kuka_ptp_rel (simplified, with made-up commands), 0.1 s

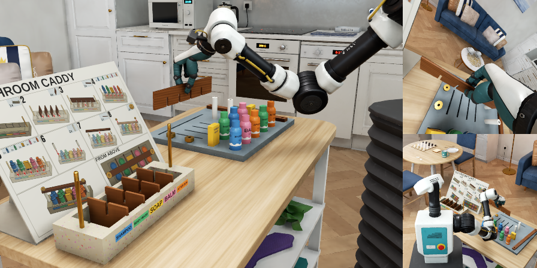R joints 31 33 102 0 -99 45, 525 -504 167, 6 -7 -100, 60 -79 9, 0, tips 15 39 124, 24 53 125, 6 54 125, -10 43 56, -22 42 51. Torso joints 294. Base. Camera 768 663 429, -23 -92 -32, -97 24 -1

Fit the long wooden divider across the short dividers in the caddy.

PTP_REL {A1 1.32, A2 -2.35, A3 0.35, A4 -2.90, A5 -1.55, A6 -1.07}
GRIP(0.2)
